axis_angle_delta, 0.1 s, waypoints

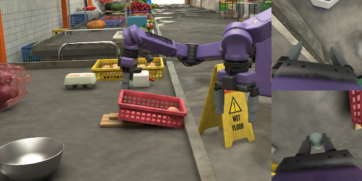R 365 -617 787, 9 -14 -99, 86 52 0, 41. L 501 -9 818, 0 0 -100, 0 100 0, 94. Camera 1403 554 1155, -66 -71 -24, -72 69 -4

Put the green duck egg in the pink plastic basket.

right position: 2.1 10.2 3.6; rotation: 0.85 0.48 0.19 0.8; gripper: 3.9
left position: 0.0 0.0 0.0; rotation: -0.68 -0.52 -0.52 0.1
